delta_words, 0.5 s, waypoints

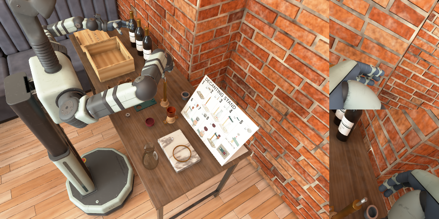R 11 816 912, -12 99 5, 40 1 92, 50, tips 13 8 105, 20 70 105, 5 71 105, -9 33 56. L -211 691 1145, 81 18 -56, -57 2 -82, 81, tips 13 10 103, 18 -89 104, 3 -89 105, -11 -90 102. Base. Camera 1112, 1 78 63, 100 -1 0

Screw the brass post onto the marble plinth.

R left 5 down 23 away 36 tipnear 3 ccw 8 tipright 8 open 1t500500500i500500500m500500500r500500500 L near 1 tipaway 0 B500500500
